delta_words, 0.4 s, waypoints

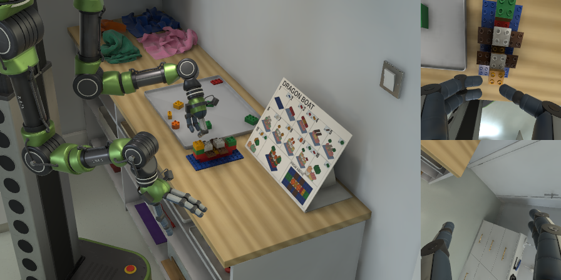R -72 1133 1281, 68 66 -31, 60 -75 -27, 126, tips 0 -75 146, 12 74 147, -12 74 147. L -45 1232 1856, 0 100 -1, 43 -1 -90, 25, tips 0 21 129, 12 -21 130, -12 -21 130. Base. Camera 2106, 0 56 83, 100 0 0

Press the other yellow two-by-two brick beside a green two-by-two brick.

R right 0 tipaway 0i500500500m500500500 L left 38 up 2 away 161 ccw 15 open 1t500501501i500500500m500500500 B500500500
